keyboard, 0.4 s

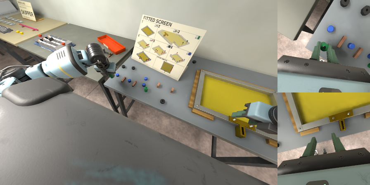R 412 355 125, 19 93 30, 86 -1 -50, 46. L -185 441 452, 4 94 33, 99 0 -12, 19. Base. Head 25 55. Camera 507, 0 82 57, 100 0 0

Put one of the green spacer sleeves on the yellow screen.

R> a81 f11 w52 k1 q10 j1 L> d29 r76 s6 i3 e2 l1 x19
